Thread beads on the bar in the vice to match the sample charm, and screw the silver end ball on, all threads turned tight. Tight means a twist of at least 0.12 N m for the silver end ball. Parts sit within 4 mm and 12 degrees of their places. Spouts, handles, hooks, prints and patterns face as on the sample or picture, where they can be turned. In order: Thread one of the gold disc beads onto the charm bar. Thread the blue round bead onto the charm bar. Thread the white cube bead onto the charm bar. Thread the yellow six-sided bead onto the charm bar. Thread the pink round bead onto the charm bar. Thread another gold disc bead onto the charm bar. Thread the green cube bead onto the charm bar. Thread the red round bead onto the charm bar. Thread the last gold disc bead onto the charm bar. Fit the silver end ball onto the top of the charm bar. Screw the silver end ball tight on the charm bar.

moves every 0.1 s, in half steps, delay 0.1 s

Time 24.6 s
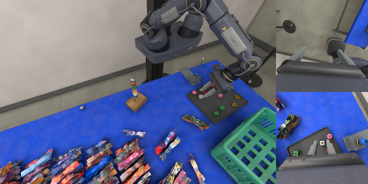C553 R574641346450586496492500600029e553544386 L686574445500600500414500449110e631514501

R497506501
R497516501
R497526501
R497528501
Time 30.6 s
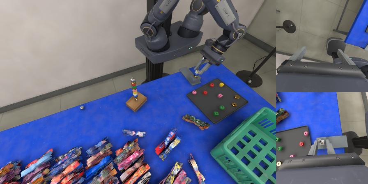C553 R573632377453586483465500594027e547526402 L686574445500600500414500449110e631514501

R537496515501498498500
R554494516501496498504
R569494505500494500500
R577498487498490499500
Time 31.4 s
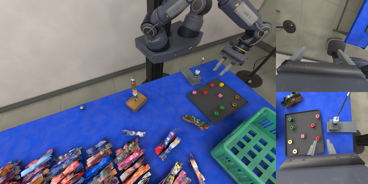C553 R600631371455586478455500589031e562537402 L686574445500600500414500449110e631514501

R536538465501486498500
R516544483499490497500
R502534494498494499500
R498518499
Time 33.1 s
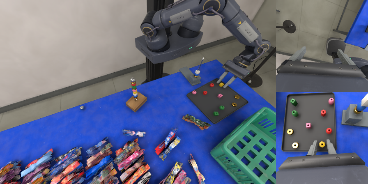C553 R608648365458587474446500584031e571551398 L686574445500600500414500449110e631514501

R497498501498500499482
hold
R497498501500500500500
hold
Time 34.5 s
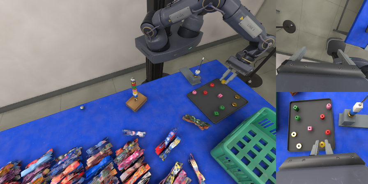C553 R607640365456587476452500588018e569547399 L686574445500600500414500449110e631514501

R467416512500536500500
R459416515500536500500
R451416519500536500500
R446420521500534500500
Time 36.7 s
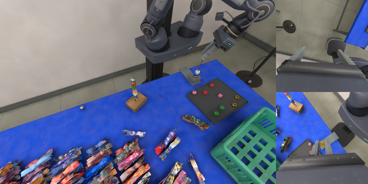C553 R572604378450586509516500599018e537521404 L686574445500600500414500449110e631514501

R497550501
R497564501
R497574501
R497568501
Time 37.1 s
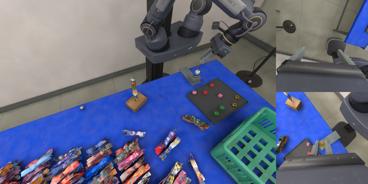C553 R572615378450586509517500599018e541523402 L686574445500600500414500449110e631514501

R497552501
R497532501
R497514501498500499511
R499504502
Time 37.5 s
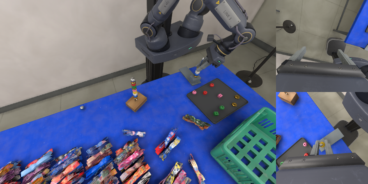C553 R572627378450586509517500599018e545527399 L686574445500600500414500449110e631514501

hold
hold
hold
hold
hold
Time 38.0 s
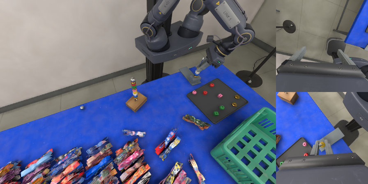C553 R572627378450586508516500599018e545527399 L686574445500600500414500449110e631514501

hold
hold
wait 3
R503492499500502500500
R512482498
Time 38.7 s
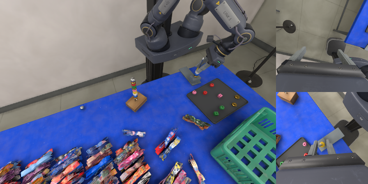C553 R572627378450586508517500599029e545527399 L686574445500600500414500449110e631514501

R528464496501504498500
R541450495501506498500
R544442492500506500500
R547440491500508500505
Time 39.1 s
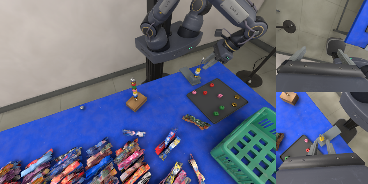C553 R579619377451587510520500598029e546527400 L686574445500600500414500449110e631514501

R543444481500516500500
R532456470500524500500
R513480458500532500500
R495504455500534500500
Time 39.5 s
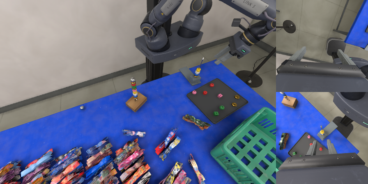C553 R588608371453587517533500594034e551530399 L686574445500600500414500449110e631514501

R481514453500538500500
R474518454500538500500
R461522458500540500500
R446528462500540500500
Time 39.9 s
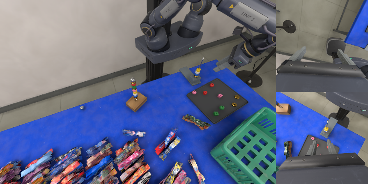C553 R584611361459586530559500581034e551536392 L686574445500600500414500449110e631514501

R431542473500536500500
R424560484500534500500
R439580490498532499500
R466590494498526499500
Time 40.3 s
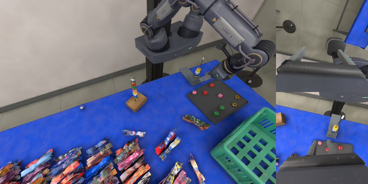C553 R570622356469586540579500562034e543537386 L686574445500600500414500449110e631514501

R481586499500518500500
R491572501500512500500
R497546501
R499522502498504499500
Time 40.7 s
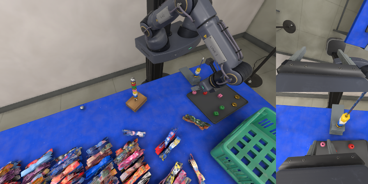C553 R566640355474586543586500551034e542543381 L686574445500600500414500449110e631514501

R499506502
hold
hold
R499508502
R499518502
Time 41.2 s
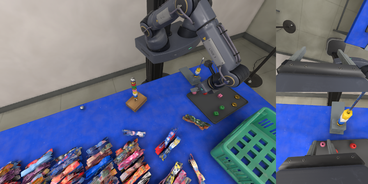C553 R567641355475587543586500550034e543544380 L686574445500600500414500449110e631514501

R499526502
R499528502
R499522502
R500512500
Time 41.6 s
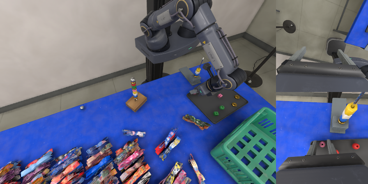C553 R567647355475587543586500550034e544547378 L686574445500600500414500449110e631514501

R497506501
hold
R497498501
R500498500500500500482
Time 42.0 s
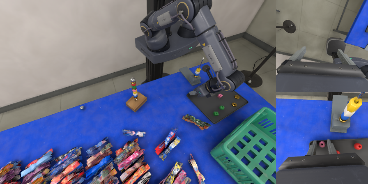C553 R567649355475587543586500550034e544548378 L686574445500600500414500449110e631514501

hold
hold
R497498501
hold
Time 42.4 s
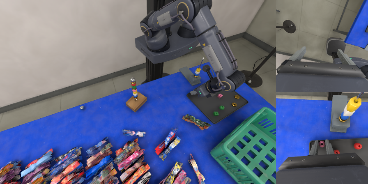C553 R567648355475587543586500550020e545548378 L686574445500600500414500449110e631514501

hold
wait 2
R497490501
R497478501500498500500
R499454502500490500500
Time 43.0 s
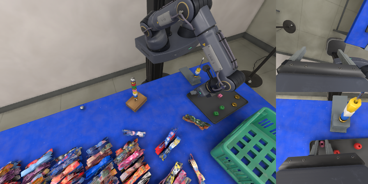C553 R567648355475587543586500550020e544547378 L686574445500600500414500449110e631514501

R499434502500482500500
R498428504500472500500
R498436506500464500500
R499444508500462500500
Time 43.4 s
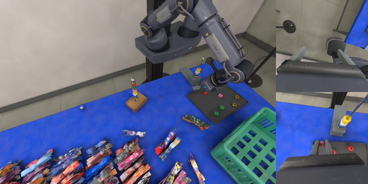C553 R567636355470587539579500561020e543541382 L686574445500600500414500449110e631514501

R499452508502462501500
R500458511502464501500
R502460512500462500500
R499462513500462500500
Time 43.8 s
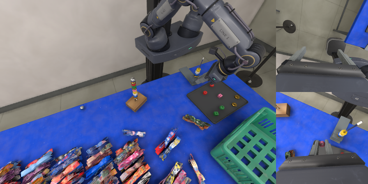C553 R567625357460586530559500581020e543535387 L686574445500600500414500449110e631514501

R499464513500462500500
R502464512500464500500
R502464512500464500500
R502464512500462500500
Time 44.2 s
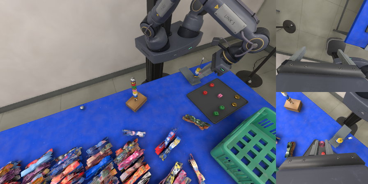C553 R568617359453587517534500594020e541530393 L686574445500600500414500449110e631514501

R499464513500462500500
R501464513500464500500
R502462512500464500500
R503466514500464500500
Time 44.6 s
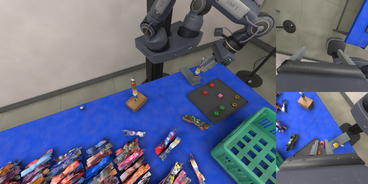C553 R568610362450587503506500600020e538525398 L686574445500600500414500449110e631514501

R502468520500464500500
R504472532500464500500
R508480542500468500500
R512494550500476500500
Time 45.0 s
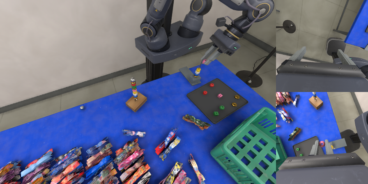C553 R569603366451587490479500598020e534520404 L686574445500600500414500449110e631514501

R511502552500484500500
R506504537500492500500
R504502521500496500500
R501502509
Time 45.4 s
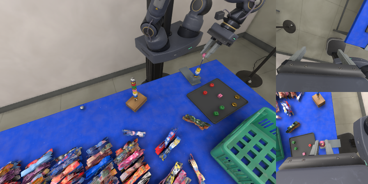C553 R572603376453586483466500594020e532518408 L686574445500600500414500449110e631514501

hold
R497500501501500498500
hold
hold
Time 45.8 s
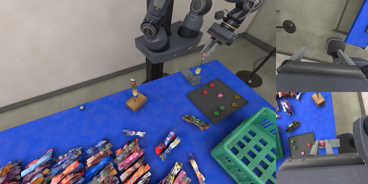C553 R572603377453587483465500594020e533518408 L686574445500600500414500449110e631514501

R497502501
R499506502
R499510502
R497516501
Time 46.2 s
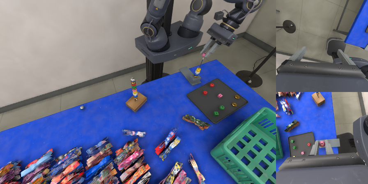C553 R572604377453587483465500594020e533518408 L686574445500600500414500449110e631514501

R497526501
R497538501
R497554501
R497564501
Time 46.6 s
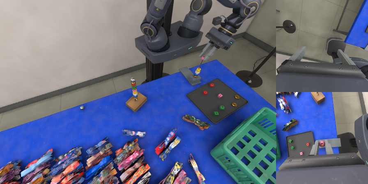C553 R573610377453587483465500594020e535519407 L686574445500600500414500449110e631514501

R497558501
R497544501
R497528501
R497514501500500500512
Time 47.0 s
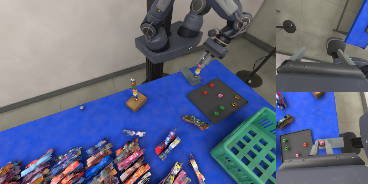C553 R572622377453587483465500594020e540523404 L686574445500600500414500449110e631514501

R497504501
hold
hold
hold
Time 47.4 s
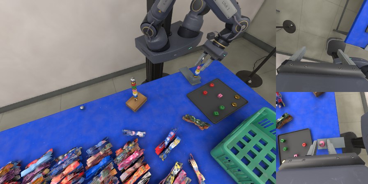C553 R572624377453586483465500594032e542523403 L686574445500600500414500449110e631514501

hold
R507498503500498500500
R517498507500496500500
R535498515500494500500
R553496518500490500503
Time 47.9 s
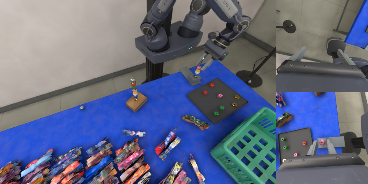C553 R574624378453586482464500593032e543524403 L686574445500600500414500449110e631514501

R558498502500480500500
R552504480500472500500
R536510456501468498500
R525514441499466497500
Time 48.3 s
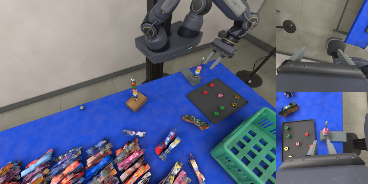C553 R586624378455586476452499588033e550527404 L686574445500600500414500449110e631514501

R520512437498466499500
R520510437500464500500
R525508441500464500500
R528508442499462497500
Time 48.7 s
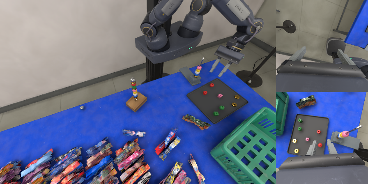C553 R592627364463587466431499572035e551530400 L686574445500600500414500449110e631514501

R531506446499462497500
R530506448500464500500
R532506448500464500500
R533506447498464499500
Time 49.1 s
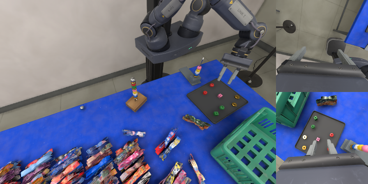C553 R599628352474587457414499550035e551533396 L686574445500600500414500449110e631514501

R532504448499464497500
R532504450501464498500
R531506452500466500500
R528512453498466499500
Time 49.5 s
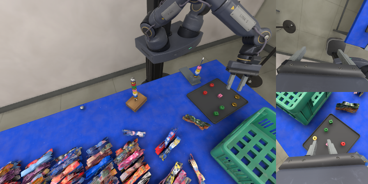C553 R606630341487587452403500525035e551537391 L686574445500600500414500449110e631514501

R524520464498468499500
R519526471500472500500
R510536482501476498500
R503542493501480498500
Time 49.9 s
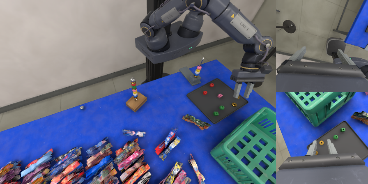C553 R612634332498587450400499502035e551542386 L686574445500600500414500449110e631514501

R498532499500486500500
R499518502498494499500
hold
hold
